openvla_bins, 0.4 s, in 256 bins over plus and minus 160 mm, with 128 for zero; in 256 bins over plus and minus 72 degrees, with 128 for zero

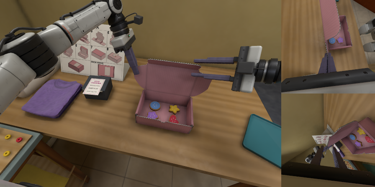R 204 -93 475, -76 -17 63, -15 98 8, 38. L -19 -101 592, 31 77 56, -23 64 -74, 2. Base. Head 13 46. Camera 1374, 0 -69 -72

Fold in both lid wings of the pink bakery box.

165 134 103 129 124 118 99 128 128 128 128 128 128 0 128 128 128 128 128
